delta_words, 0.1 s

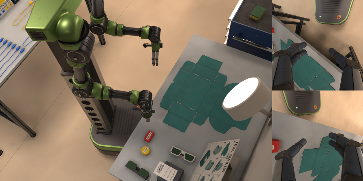R -128 1737 842, 7 88 46, 12 -47 87, 60, tips 0 -39 146, 12 38 147, -12 38 147. L -76 1737 1203, -7 88 -47, 13 47 87, 59, tips 0 39 146, 12 -38 147, -12 -38 147. Base. Camera 1832, -10 86 49, 99 12 0

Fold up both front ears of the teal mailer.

R right 1 away 1 tipaway 0 close 1t500500499i500500500m500500500 L right 1 away 1 tipaway 0 open 1t500501500i500500500m500500500 B535551448
